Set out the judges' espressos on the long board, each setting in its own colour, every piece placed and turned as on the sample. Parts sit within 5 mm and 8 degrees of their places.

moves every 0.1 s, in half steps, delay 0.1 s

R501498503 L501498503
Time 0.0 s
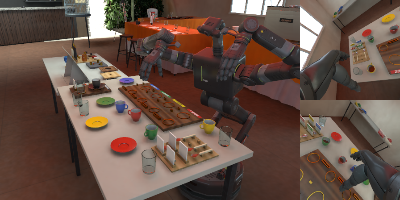C525 R505599552500600500428500430096t515488623i521606624m504606625r487607622l472604602e490577637 L587580505500600500571500570096t515512623i521394624m504394625r487393622l472396602e671569504

hold
Li501500500r500511501l500502501
Li502500500m501500500r500542494l502524507
Li502500500m502500500r502563467l506554496
Lr503551448l507561468
Ll505539455
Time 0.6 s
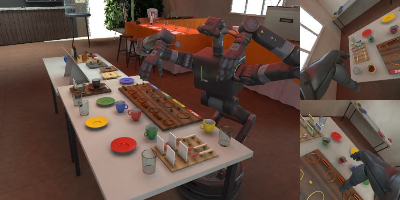C525 R505599552500600500428500430096t515488623i521606624m504606625r487607622l472604602e490577637 L587580505500600501571500570096t515512623i522395624m505394625r487423620l473411608e671569504

Ll501511465
Ll500499484
Li501502501r500499495l500499494
R493498506 L500502500t500494501i501509501m500506500l501500497
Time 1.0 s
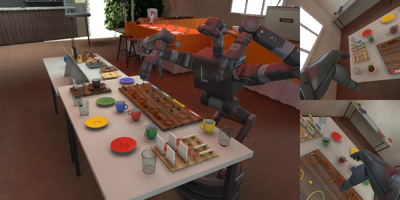C525 R505599552500600500428500430096t515488623i521606624m504606625r487607622l472604602e490577637 L587580505500600501571500570096t515512623i523394624m506394625r490461571l478461563e671569504

R485498509 L500512494t500489501i500514501m500512500
R469498517 L499528482t500489501m500512500
R450498527 L500546470t500494500i500503500m500505500
R430498538 L499566454500502500500
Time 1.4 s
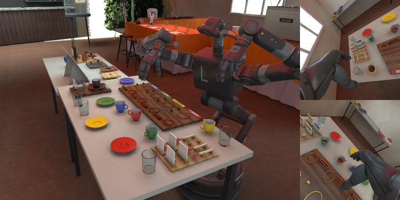C525 R503599553500600500429500430096t515488623i521606624m504606625r487607622l472604602e489578640 L587582504500600501571500570085t515504624i524406626m506402625r490460567l479461560e672571504

R414498545 L499580445t500491501i500505500m500504500r500500499l500500499
R407498548 L500588442t500497500i500502500m500503500
R401498550 L502592442497502501500t500492500i500502500m500504500e529548499
R401496552 L501596446t500502500i500498500m501500500e525540502
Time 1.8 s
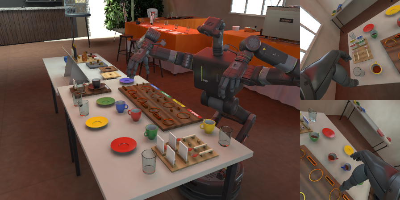C525 R485599562500600500429500430096t515488623i521606624m504606625r487607622l472604602e487583651 L587600492500600501572499569071t515496625i524411626m506408625r490460566l479461559e677582502

R403496551 L499596454t500503500
R404498549 L501592466500502500500l500500501
R404500549 L501582477
R412498546 L500560489
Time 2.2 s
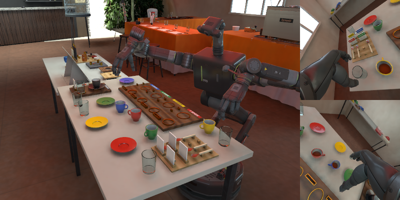C525 R466599571500600500429500430096t515488623i521606624m504606625r487607622l472604602e486586660 L587618482500600500573500569073t515497625i524409626m507408625r490460566l479461559e682590502

R425498540 L501538498
R447498530 L502518501
R466498519
R483498510 L502500501
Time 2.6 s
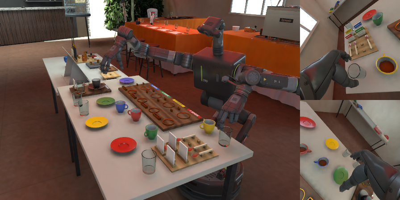C525 R447599581501600500429501430096t515488623i521606624m504606625r487607622l472604602e486588664 L587630480500600500573500568074t515498625i524409626m507408625r490460566l479461560e683593502

hold
hold
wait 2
R502496501 L501496503
R504494502 L501494503
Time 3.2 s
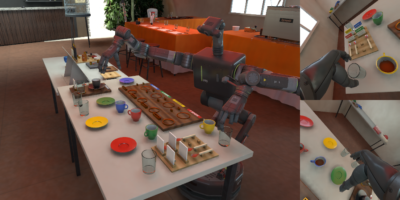C525 R445599582500600500428500430096t515488623i521606624m504606625r487607622l472604602e486588664 L587631480500600500573500568074t515498625i524409626m507408625r490460566l479461560e683593502

hold
hold
hold
L502510501t500498500i500502500m500503500
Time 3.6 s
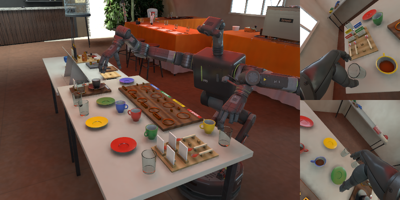C525 R445599582500600500428500430096t515488623i521606624m504606625r487607622l472604602e486588664 L587630480500600500573500568074t515498625i524409626m507408625r490460566l479461560e683593502

L502522501t500496500i500504500m500505500
L502530501
L502530501t500496500i500504500m500505500
L502522501t500496500i500504500m500505500
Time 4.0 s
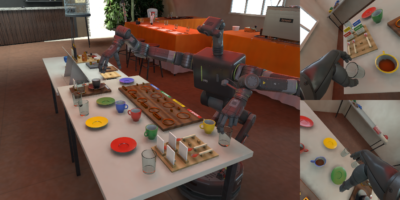C525 R445599582500600500428500430096t515488623i521606624m504606625r487607622l472604602e486588664 L587634480500600500573500568067t515495625i524412626m507413625r490460566l479461560e683594502

L501516503i500504500m500505500
Lt500496500i500504500m500505500
L502502501t500496500i500504500m500505500
Lt500496500i500505500m500505500
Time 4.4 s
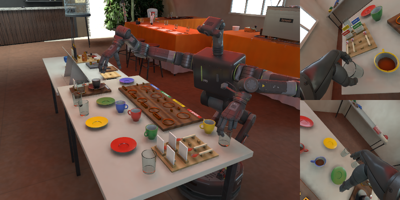C525 R445599582500600500428500430096t515488623i521606624m504606625r487607622l472604602e486588664 L587638480500600500573500568057t515490625i524418626m507419625r490460566l479461560e684596502

Lt500496500i500505500m500505500
Lt500501500i500505500m499500500
Li500506500
Lt500497500i500501500m500502500
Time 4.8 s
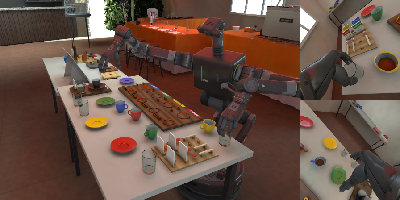C525 R445599582500600500428500430096t515488623i521606624m504606625r487607622l472604602e486588664 L587639480500600500573500568052t515489625i524423626m506421626r490460566l479461560e684596502

Lt500491499i500502499m500505499r500500499l500499498
Lt501486499i500503499m500506499r500500497l501500497
L499498502i499505499l501500497
Lt500487499i499507500m500507499r500500497l501500497
Li499507499m500507498r500500497
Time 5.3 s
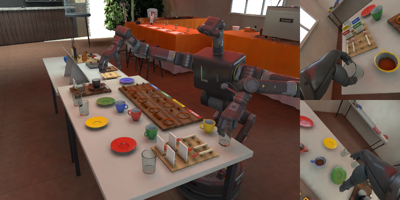C525 R445599582500600500428500430096t515488623i521606624m504606625r487607622l472604602e487588664 L587639480500600500573500568050t515487624i524423625m506422625r490460563l479461557e684596502

L502496501l500500498
L502488501r500500497l500500498
L501474503
L494452510t501487499r500499497l500499498
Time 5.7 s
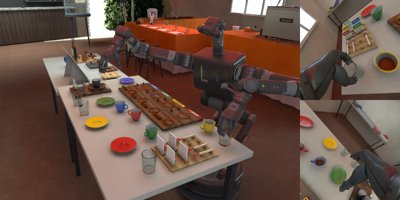C525 R445599582500600500428500430096t515488623i521606624m504606625r487607622l472604602e487588664 L587638480500600500573500568049t515488625i524424625m506423625r491460560l479461555e684596502

Re499500497 L484436517e479470493
L465428533
L446428551i500505500m500506499r499499499l500499498
L432440565
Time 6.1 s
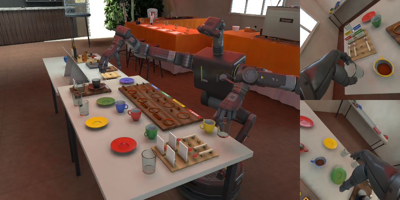C525 R445599582500600500428500430096t515488623i521606624m504606625r487607622l472604602e486588664 L583627483500600500573500568049t515488625i524424625m506423625r491459558l479460553e680590501

L425452571
L422464574i499506499r500499499l500499499e409448489
L421472576e406446496
L421480576e400452502
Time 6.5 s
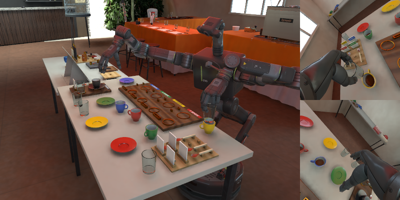C525 R445599582500600500428500430096t515488623i521606624m504606625r487607622l472604602e486588664 L569617495500600500573500568050t515487625i524423626m506423625r490458557l478459551e662580497

L421486576e399456508
L419490575
L421492576
L420494578
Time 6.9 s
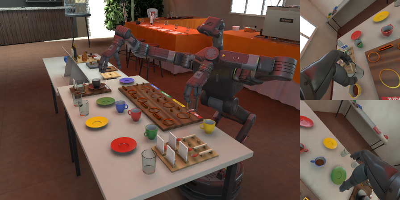C525 R445599582500600500428500430096t515488623i521606624m504606625r487607622l472604602e487588664 L550613513500600500573500568049t515487625i524424626m506423625r490458556l478458550e641570499

L419498577e395476535
L419500575e398478542
L422502574497502501500e401488546
L421508576e403492551
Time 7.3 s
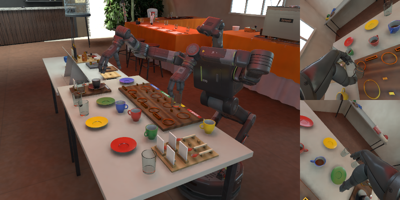C525 R445599582500600500428500430096t515488623i521606624m504606625r487607622l472604602e486588664 L532613529501600500573499568049t515487625i524424626m506423625r490458556l478458550e619565506

L422516574500500500500
L425528571
L434540566
L450548548
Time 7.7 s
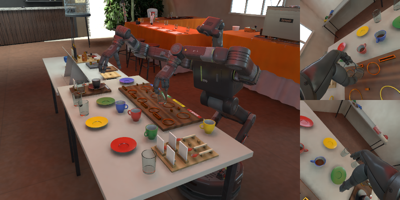C525 R445599582500600500428500430096t515488623i521606624m504606625r487607622l472604602e487588664 L515617545502600499574499568049t515487625i524424626m506423625r490458556l478458550e599565517

L468552530e457526526
L486542514t502487498r500499500e477516514
L498528506e488514504
L504512502e496508500
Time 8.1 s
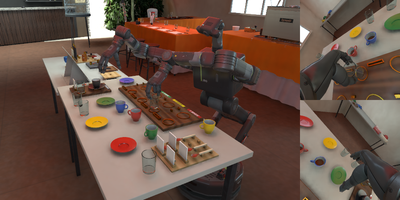C525 R445599582500600500428500430096t515488623i521606624m504606625r487607622l472604602e486588664 L507627553501600499574499568049t515487625i524424626m506423625r490458556l478458550e589570523

hold
hold
hold
hold
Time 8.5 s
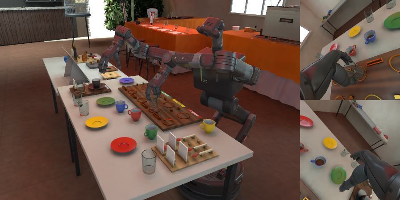C525 R445599582500600500428500430096t515488623i521606624m504606625r487607622l472604602e486588664 L506630553501600499574500568049t516487624i524423626m506423625r490457556l478458550e589571523

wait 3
L504498500
hold
hold
L503496499t500488499m500507498
hold
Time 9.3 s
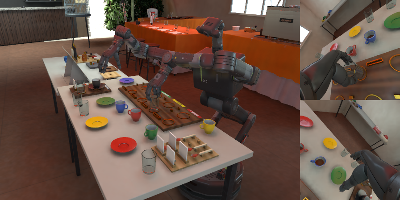C525 R445599582500600500428500430096t515488623i521606624m504606625r487607622l472604602e486588664 L507630553501600499574500568049t516487624i524423626m506423625r490457556l478458550e589571523

L503498499
L504502500
L504506500
L504508502
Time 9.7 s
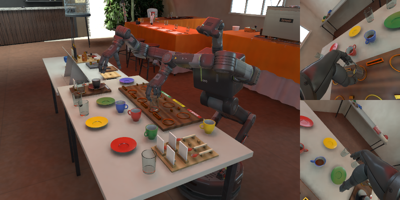C525 R445599582500600500428500430096t515488623i521606624m504606625r487607622l472604602e486588664 L507631553501600499574500568049t516488624i524424625m506423625r490457556l478458550e589571523

L504508502
L504508502
L503506499
L503504499501500503500
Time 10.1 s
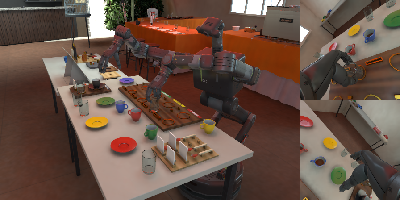C525 R445599582500600500428500430096t515488623i521606624m504606625r487607622l472604602e486588664 L507633553501600499574500568049t516488624i524424625m506423625r490457556l478458550e589572523

hold
L504498500500500500500
hold
hold
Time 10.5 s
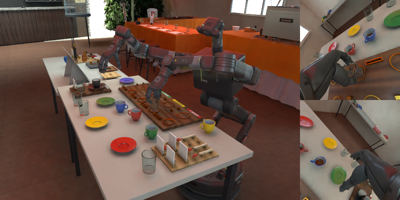C525 R445599582500600500428500430096t515488623i521606624m504606625r487607622l472604602e486588664 L507634553500600500574500568049t516488624i524424625m506423625r490457556l478458550e589573522

hold
L502496501t500493500i500503500m500503500
Lt500499500i500500501m500500501
Lt500501500i500499500m500499500
L503496499t500502500i500498500m500499500
L503490499t500502500i500498499m500498499
L503482499t500502500i500497500m500497500
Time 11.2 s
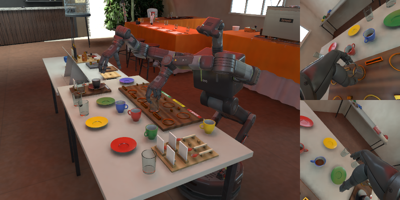C525 R445599582500600500428500430096t515488623i521606624m504606625r487607622l472604602e486588664 L507633553501600500574500568053t516490624i524422626m506422626r490457556l478458550e589572522

L502468501t500507500i500490500m500491500r500502503l500501503
L504456502t500508500i500489500m500490500r500503504
L504450502t500505500m500492500r500502507l501502506
L503452499t499501500l500501503
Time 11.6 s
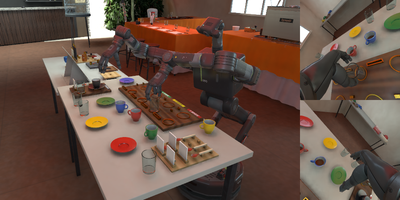C525 R445599582500600500428500430096t515488623i521606624m504606625r487607622l472604602e486588664 L507628553500600500574500568068t516496625i524413626m506414626r490459559l478459553e589570523

L503462499r500500504
L503476499l500500502e504486506
Lr500500502
Lr500500502
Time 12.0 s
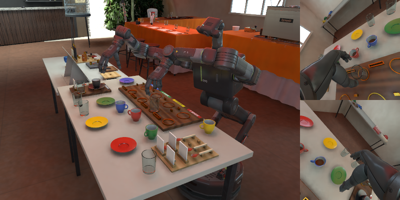C525 R445599582500600500428500430096t515488623i521606624m504606625r487607622l472604602e486588664 L507620553501600500574500568072t515497625i524410625m506410626r490460564l478460556e591567524

Ll500500502
hold
Ll501500501
Ll501501501
B501500499
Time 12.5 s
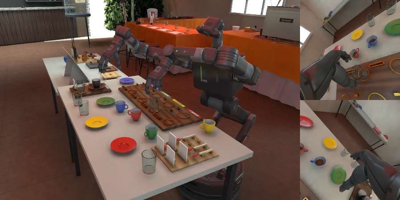C525 R445599582500600500428500430096t515488623i521606624m504606625r487607622l472604602e486588664 L507620553500600500574500568072t515497625i524410625m506410626r490460566l479460559e591566524

B507500491
B519500478
B532500462
L495502496 B542500450
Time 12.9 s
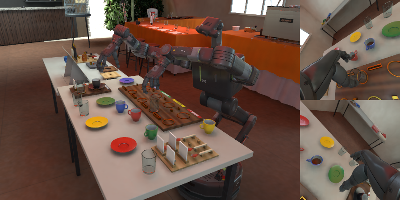C525 R440598587500600500425500433096t515488623i521606624m504606625r487607622l472604602e485588665 L501619555500600499577500564072t515497625i524410625m506410626r490460566l479461560e585566522

B549500443
B550500442
B546500446
B538500455
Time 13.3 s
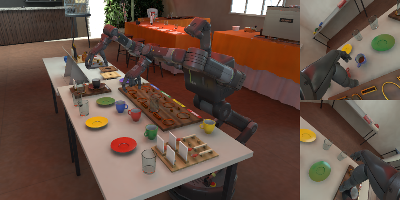C525 R421600600500600500416500445096t515488623i521606624m504606625r487607622l472604602e478588673 L476620560501600500585500552072t515497625i524410625m506410626r490460566l479461560e554566516

B528500466
B516500480
hold
hold
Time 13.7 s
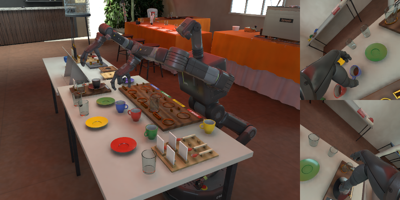C525 R411599613500600500411500455096t515488623i521606624m504606625r487607622l472604602e475588679 L461620567501600500590500543072t515497625i524410625m506410626r490460566l479461560e533566514

hold
hold
hold
hold
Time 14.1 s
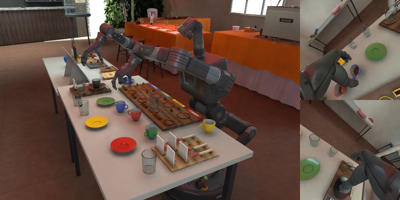C525 R411599613500600500411500454096t515488623i521606624m504606625r487607622l472604602e475588679 L462620567500600500590500543072t515497625i524410625m506410626r490460566l479461560e533566514

hold
hold
R504496500 L506498490t500501500i500499500m500499500
L510500476
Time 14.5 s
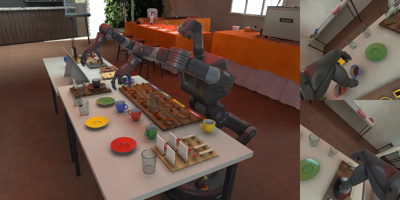C525 R411599613500600500411500454096t515488623i521606624m504606625r487607622l472604602e475588679 L462620567500600500590500543072t515497625i524410625m506410626r490460566l479461560e533566514

L515500452500502500500
L521500433500504500500
L528500412500506500500e545506428
L533500399500508500500e558510418
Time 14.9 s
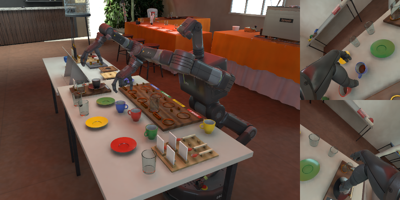C525 R411599613500600500411500454096t515488623i521606624m504606625r487607622l472604602e475588679 L465620556500600500591500541074t515498625i524409625m506409626r490460566l479461560e537567506

L533500393500512500500e566518415
L534502391500514500500e570522419
L534502391500512500500e574524427
L536502392500512500500e574526435
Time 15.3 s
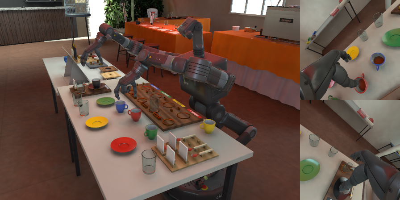C525 R411599613500600500411500454096t515488623i521606624m504606625r487607622l472604602e475588679 L471621533500600500594500533074t515498625i524409625m506409626r490460566l479461560e551570488

L533504393500512500500
L532498392500512500500
L534502391500514500500
L534502391500514500500e574532463
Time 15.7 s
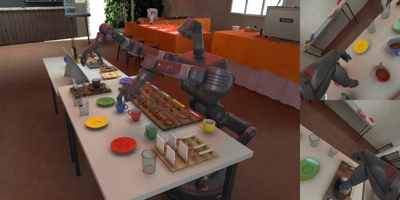C525 R411599613500600500411500454096t515488623i521606624m504606625r487607622l472604602e475588679 L478622510500600500597500524074t515498625i524409625m506409626r490460566l479461560e568576475

L534502391500512500500e569528470
L534500391500512500500e564526477
L533502393500512500500e555528482
L533502393500512500500e549526486
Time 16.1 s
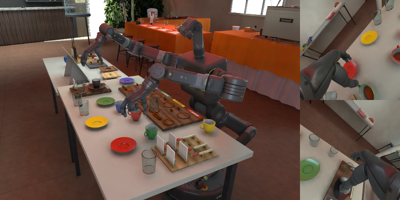C525 R411599613500600500411500454096t515488623i521606624m504606625r487607622l472604602e475588679 L485623487500600500599500515074t515498625i524409625m506409626r490460566l479461560e583583468

L533504394500512500500e539522490
L533504394500514500500
L533504393497514501500
L534508391497512501500
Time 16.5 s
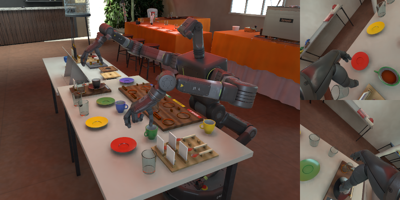C525 R411599613500600500411500454096t515488623i521606624m504606625r487607622l472604602e475588679 L491624467500600501600500507074t515498625i524409625m506409626r490460566l479461560e592588466

L533508394500512500500
L531510398500512500500
L528514410498508499500e489506500
L523516429498504499500
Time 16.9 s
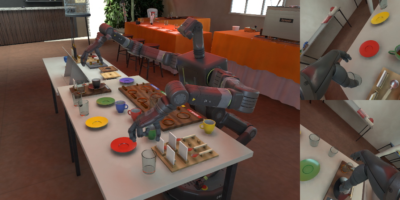C525 R411599613500600500411500454096t515488623i521606624m504606625r487607622l472604602e475588679 L499626441500600501600500498074t515498625i524409625m506409626r490460566l479461560e594592465

L514514456
L508516482
L504510495
hold
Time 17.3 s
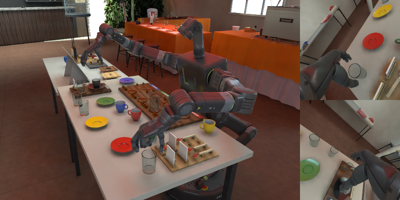C525 R411599613500600500411500454096t515488623i521606624m504606625r487607622l472604602e475588679 L501630433500600500600500496074t515498625i524409625m506409626r490460566l479461560e593594465

hold
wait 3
L500496504
hold
hold
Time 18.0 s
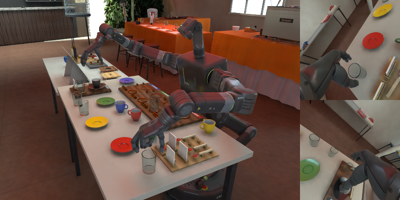C525 R411599613500600500411500454096t515488623i521606624m504606625r487607622l472604602e475588679 L501631433500600500600500496074t515498625i524409625m506409626r490460566l479461560e593594465

L501498503
hold
L501500503t500498500i500502500m500503500
L502510501t500496500i500505500m500505500
L502520501500502500500
L502528501t500496500i500505500m500505500
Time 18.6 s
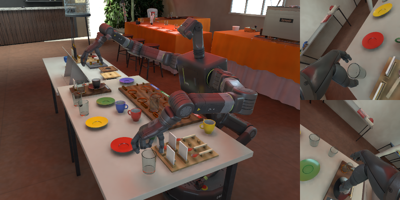C525 R411599613500600500411500454096t515488623i521606624m504606625r487607622l472604602e475588679 L501632433500600500600500496068t515495625i524412625m506413626r490460566l479461560e593594465

L502528501t500496500i500505500m500505500
L501522503t500496500i500505500m500505500
L501514503t500496500i500505500m500505500
L502506501t500496500i500505500m500505500
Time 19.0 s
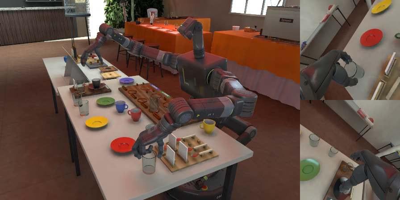C525 R411599613500600500411500454096t515488623i521606624m504606625r487607622l472604602e475588679 L501638433500600500600500495058t515491625i524418625m506418626r490460566l479461560e593597465

L502502501t500496500i500505500m500506500
Lt500496500i500505500m500506500
Lt500501500i500505500m500500499
Lt500499500i500501500m500501499
